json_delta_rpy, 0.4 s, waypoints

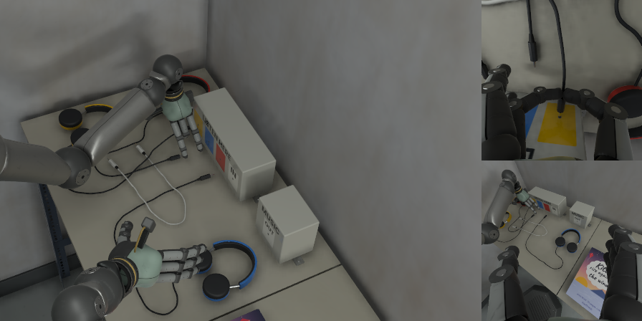R 468 19 1259, 44 72 -54, 84 -54 -2, 126, tips 0 -75 145, 23 74 147, 0 74 147, -23 74 147. L 540 634 893, 14 -3 -99, -34 94 -8, 0, tips 0 11 128, 23 -78 145, 0 -6 131, -23 -78 145. Base. Camera 458 -733 2374, 12 64 -76, 99 -11 6

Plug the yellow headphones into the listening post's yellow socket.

{"right": {"position": {"x": -0.3, "y": -0.2, "z": 0.2}}, "left": {"position": {"x": 9.4, "y": 3.2, "z": -4.4}, "rotation": {"roll": 0.1, "pitch": -0.1, "yaw": 0.1}, "thumb": {"thumb_x": 0.0, "thumb_y": -7.0, "thumb_z": -4.1}, "index": {"index_x": 0.0, "index_y": 0.4, "index_z": 0.2}, "middle": {"middle_x": 0.0, "middle_y": 10.9, "middle_z": -6.6}, "ring": {"ring_x": 0.0, "ring_y": -0.1, "ring_z": -0.1}}, "base": {"forward": 0.0, "left": -0.1, "turn_left": 0.0}}
